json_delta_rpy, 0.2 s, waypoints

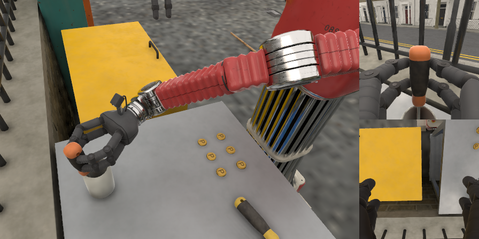R 521 -223 337, 0 0 -100, 0 100 0, 126, tips 18 -74 147, 18 74 147, -18 74 147, -18 -74 147. L 807 118 167, 88 46 -8, 47 -88 0, 24, tips 19 20 147, 18 -20 146, -18 -19 146, -18 20 146. Camera 760 473 600, -32 -63 -71, -91 40 6

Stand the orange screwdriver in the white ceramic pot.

{"right": {"position": {"x": 0.2, "y": -0.4, "z": 0.4}, "rotation": {"roll": 0.0, "pitch": -0.1, "yaw": 0.0}}, "left": {"position": {"x": 0.2, "y": 0.0, "z": 1.2}, "rotation": {"roll": -0.7, "pitch": 0.1, "yaw": -0.1}, "grip": 0.20, "thumb": {"thumb_x": 0.0, "thumb_y": 1.0, "thumb_z": 0.0}, "index": {"index_x": 0.0, "index_y": -1.0, "index_z": 0.0}, "middle": {"middle_x": 0.0, "middle_y": -1.0, "middle_z": 0.0}, "ring": {"ring_x": 0.0, "ring_y": 1.0, "ring_z": 0.0}}}
